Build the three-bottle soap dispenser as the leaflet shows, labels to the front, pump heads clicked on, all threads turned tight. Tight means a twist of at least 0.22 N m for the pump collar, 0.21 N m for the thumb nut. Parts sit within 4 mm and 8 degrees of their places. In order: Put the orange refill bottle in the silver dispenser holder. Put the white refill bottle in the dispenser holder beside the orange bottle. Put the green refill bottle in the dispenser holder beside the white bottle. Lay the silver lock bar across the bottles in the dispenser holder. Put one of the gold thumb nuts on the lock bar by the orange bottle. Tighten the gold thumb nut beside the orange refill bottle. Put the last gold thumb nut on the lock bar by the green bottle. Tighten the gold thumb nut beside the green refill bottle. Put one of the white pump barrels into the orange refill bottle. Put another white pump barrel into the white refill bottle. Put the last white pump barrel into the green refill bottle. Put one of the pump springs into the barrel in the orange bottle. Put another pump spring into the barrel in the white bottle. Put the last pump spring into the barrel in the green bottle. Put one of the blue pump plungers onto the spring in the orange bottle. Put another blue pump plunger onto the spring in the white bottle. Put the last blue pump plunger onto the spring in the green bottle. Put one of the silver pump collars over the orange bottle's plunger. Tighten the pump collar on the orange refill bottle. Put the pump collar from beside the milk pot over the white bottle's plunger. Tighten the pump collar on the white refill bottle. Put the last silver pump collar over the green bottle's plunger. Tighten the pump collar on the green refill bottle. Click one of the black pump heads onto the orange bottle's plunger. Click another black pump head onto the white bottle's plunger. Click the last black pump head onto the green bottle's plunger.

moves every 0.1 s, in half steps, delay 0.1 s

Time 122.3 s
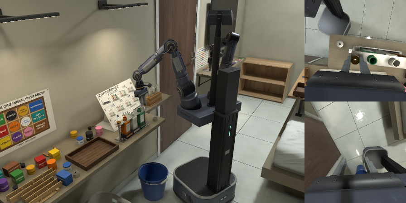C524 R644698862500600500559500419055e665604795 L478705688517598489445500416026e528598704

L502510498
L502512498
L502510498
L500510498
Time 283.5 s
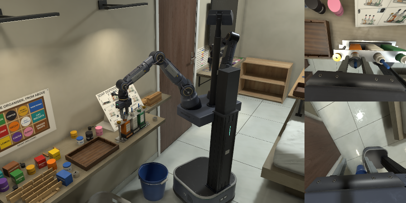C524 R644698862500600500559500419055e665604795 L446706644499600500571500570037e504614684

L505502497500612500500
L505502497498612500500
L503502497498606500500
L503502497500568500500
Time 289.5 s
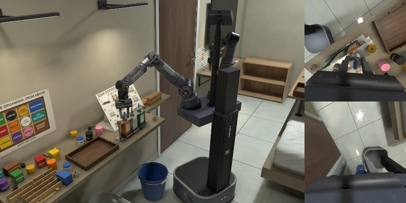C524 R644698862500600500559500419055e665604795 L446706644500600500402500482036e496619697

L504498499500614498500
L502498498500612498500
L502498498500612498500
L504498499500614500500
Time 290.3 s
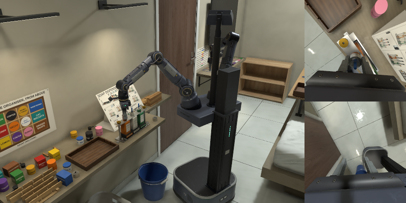C524 R644698862500600500559500419055e665604795 L446706644499600500485500599036e502615689

L504498499500614498500
L504498499500614498500
L504498499500612498500
L504498499500612500500
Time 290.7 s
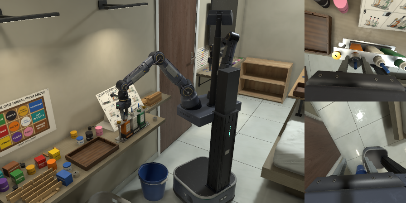C524 R644698862500600500559500419055e665604795 L446707644500600500560500580036e504614685

L504498499500612500500
L502498498500614500500
L503498497500612498500
L502498498500614498500
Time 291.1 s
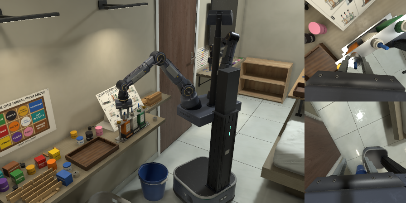C524 R644698862500600500559500419055e665604795 L446707644500600500599500513036e506613682

L504500499500614500500
L504500499500608500500
L504498499500568500500
L502498498500528500500
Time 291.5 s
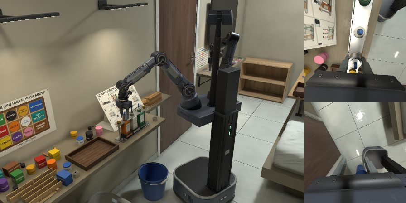C524 R644698862500600500559500419055e665604795 L446707644500600500581500441036e507613679

hold
hold
L502498498498500498511
hold
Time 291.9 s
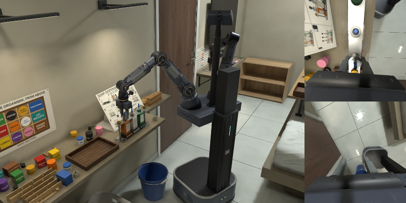C524 R644698862500600500559500419055e665604795 L446707644500600500578500437036e507613679

L502498498500500500500
hold
L502498498500492500500
L502498500500456500500
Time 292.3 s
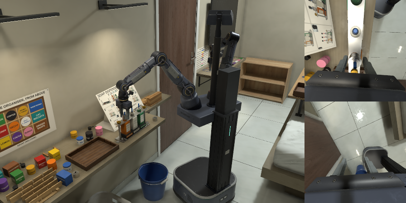C524 R644698862500600500559500419055e665604795 L446707644500600500578500437047e507613679

L502500500500414500500
L502500498500392500500
L502498498500388500500
L502498498500386500500
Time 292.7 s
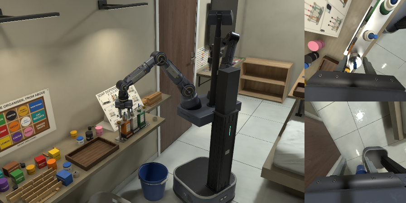C524 R644698862500600500559500419055e665604795 L446707644500600500600500492047e506613680

L502500500500388500500
L502500498500384500500
L500498500500386500500
L502498498500388500500e487506522
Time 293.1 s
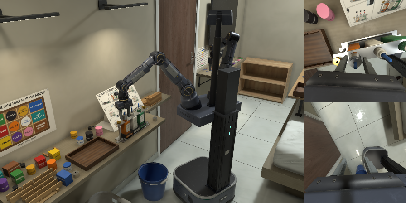C524 R644698862500600500559500419055e665604795 L446707644500600500575500566047e505614683

L502498498500386500500
L502498498500388500500
L502498500500386500500
L502500500500386500500
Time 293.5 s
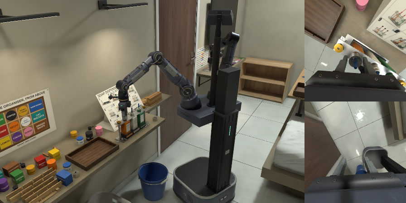C524 R644698862500600500559500419055e665604795 L446707644500600500505500600047e502615687

L502500498500386500500
L500498498500386500500
L500498498500386500500
L502500498500386500500
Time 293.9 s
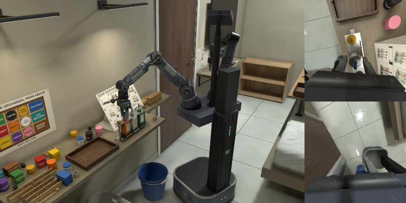C524 R644698862500600500559500419055e665604795 L446707644500600500431500573047e500616691

L502500498500386500500
L502500500500386500500
L502498498500388502500e484514525
L502498498500386502500
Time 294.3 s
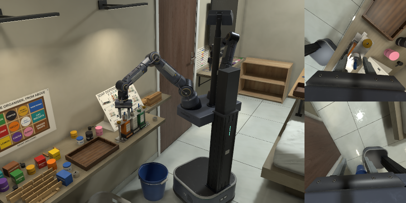C524 R644698862500600500559500419055e665604795 L446707644500600500400500501047e497618695

L502498498500386500500
L502498498500386500500
L502500498500384500500
L502500500500386500500
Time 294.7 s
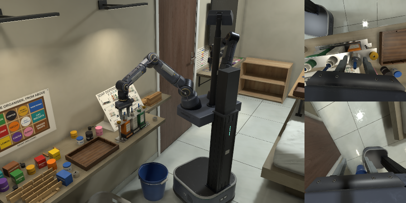C524 R644698862500600500559500419055e665604795 L446707644500600500430500428047e494622700

L502498498500392500500
L502498498500434500500
L502498498500472500500
hold
